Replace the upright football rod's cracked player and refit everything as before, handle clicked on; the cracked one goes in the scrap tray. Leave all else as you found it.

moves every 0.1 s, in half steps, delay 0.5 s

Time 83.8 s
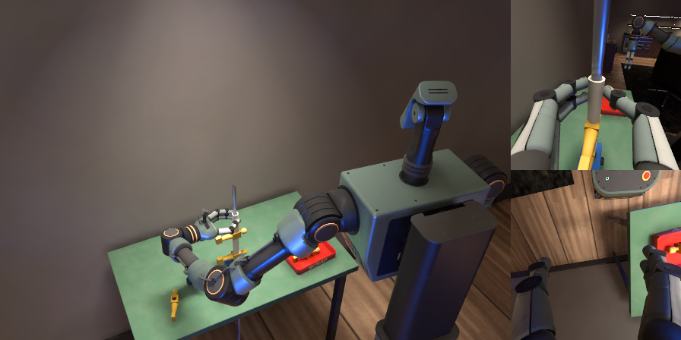C538 R615817573500600500405500468126t500425646i512574647m488574647e636783500 L481790546581512558558499419016t500517645i512484646m488483646e482761453

L500498497t500503500i500497500m500497500
L491496492t500504500i500496500m500496500
L480494483t500508500i500492500m500492500
L458494464495494504500t500515500i500485500m500485500
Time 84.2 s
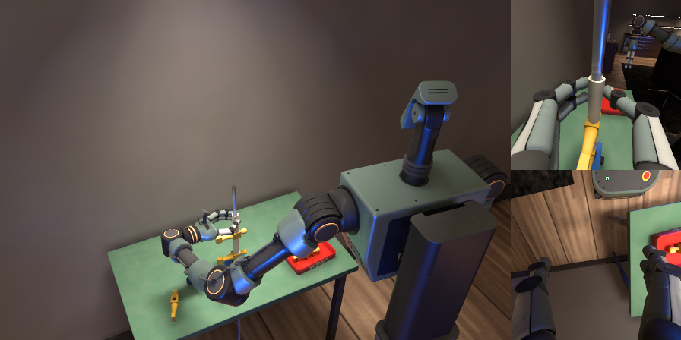C538 R615817573500600500405500468126t500425646i512574647m488574647e636783500 L481791546580512559559499419017t500517645i512483646m488483646e482761452

L441498447491486504500m500488500
L424508434486478508500
L421518437482472509500
L419526445478468511500
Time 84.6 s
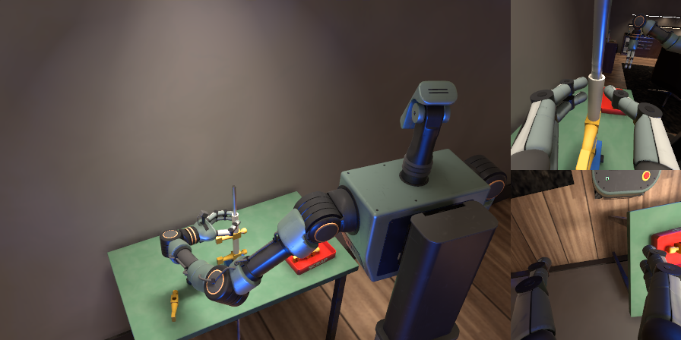C538 R615817573500600500405500468126t500425646i512574647m488574647e636783500 L479790544580512558559499419027t500523645i512478647m488478646e481760452

L422530456478468511500
L427536465478470511500
L433540473478470511500
L437546475478468511500
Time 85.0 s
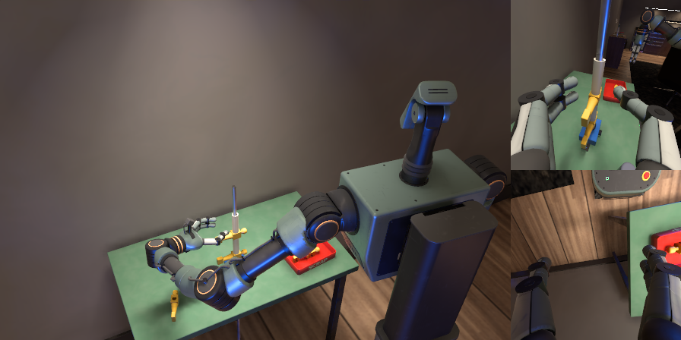C538 R615817573500600500405500468126t500425646i512574647m488574647e636783500 L464793532570522568570494429052t500535645i512466647m488466646e475750441

L443548473478468511500
L449554468478468511500
L455560463478468511500
L465568459478468511500
